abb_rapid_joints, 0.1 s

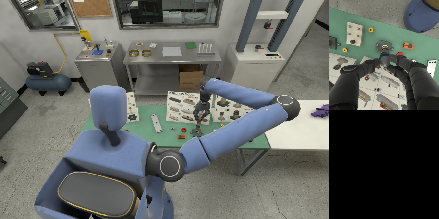R joints 122 56 -125 122 -74 10 40, 635 -357 1024, 1 0 -100, -39 92 -1, 18, tips 0 -21 176, 15 20 178, -15 18 177. Torso joints 720. Base. Camera -201 -302 2012, 64 19 -74, 25 -97 -3
MoveAbsJ [122.0,55.5,-124.7,122.2,-74.5,9.8,39.6], vmax, fine, tool0;
g_MoveTo 17.8;
Set_thumb [0.0,-21.2,176.3];
Set_index [15.2,19.6,177.8];
Set_middle [-15.2,18.5,177.5];
Set_torso [720.0];
Set_base [0.0,0.0,0.0];

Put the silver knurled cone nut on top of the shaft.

MoveAbsJ [120.9,56.3,-123.0,122.4,-75.4,9.2,64.4], vmax, fine, tool0;
g_MoveTo 2.7;
Set_thumb [0.0,-12.3,173.1];
Set_index [15.2,9.5,174.7];
Set_middle [-15.2,9.4,174.4];
